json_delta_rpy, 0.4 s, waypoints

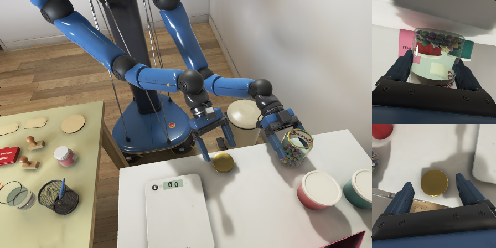R 696 287 58, 66 25 -71, 36 -93 0, 84. L 739 510 58, 95 17 -26, -18 98 0, 79. Camera 1032 163 649, -61 5 -79, 16 99 -6

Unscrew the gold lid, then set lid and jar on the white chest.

{"right": {"position": {"x": -20.4, "y": -16.2, "z": 33.8}, "rotation": {"roll": -0.1, "pitch": 0.0, "yaw": -0.1}}, "left": {"position": {"x": -1.2, "y": -0.3, "z": -3.9}, "rotation": {"roll": 0.0, "pitch": -0.1, "yaw": 0.0}, "grip": 0.70}}
